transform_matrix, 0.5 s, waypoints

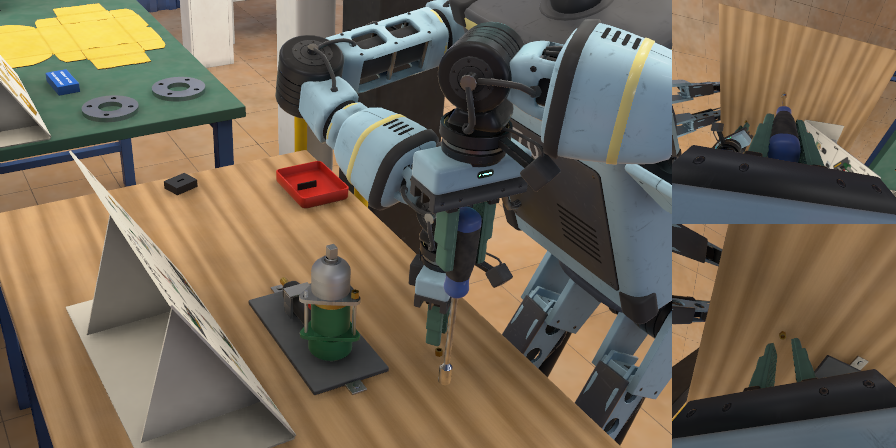R 309 64 43, 0 -1 -100, 76 65 0, 22. L 437 273 334, 1 0 -100, 100 -1 1, 29. Base. Camera 924 925 849, -39 -76 -51, -89 45 2
right matrix: -0.650 0.760 0.005 0.309 0.760 0.650 -0.007 0.064 -0.008 -0.001 -1.000 0.043; gripper: 0.022
left matrix: 0.014 1.000 0.007 0.437 1.000 -0.014 -0.004 0.273 -0.004 0.007 -1.000 0.334; gripper: 0.029
base: 0.000 0.000 0.000

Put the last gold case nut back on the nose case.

right matrix: -0.637 0.771 0.001 0.309 0.771 0.637 0.000 0.063 -0.001 0.001 -1.000 0.014
left matrix: 0.014 1.000 0.007 0.437 1.000 -0.014 -0.005 0.273 -0.005 0.007 -1.000 0.334; gripper: 0.000
